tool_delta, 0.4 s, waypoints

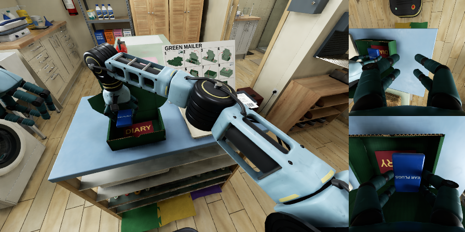R -196 357 379, -2 100 8, -97 0 -25, 50, tips 18 -32 131, 19 35 131, -19 34 131, -19 -33 131. L -374 249 265, 26 96 6, -93 27 -24, 29, tips 19 23 131, 19 -22 131, -19 -23 131, -19 22 131. Base. Camera 1349, 0 70 72, 100 0 0

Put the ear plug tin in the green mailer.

R507500554499499500485t500514497i500478495m500477495r500522495 L500501500500500500501i500500500m500500500r500500500 B500500500
